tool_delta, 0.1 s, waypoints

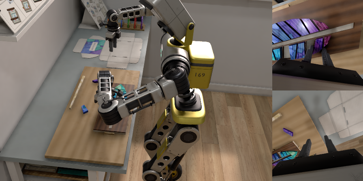R -111 927 1669, 0 100 0, 34 0 94, 45. L -126 1046 1216, -1 100 -1, -55 -1 -83, 30. Base. Camera 1097, 2 60 80, 100 -3 0

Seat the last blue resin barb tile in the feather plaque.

R499499500500500499500 L497501485501500501500 B500500500
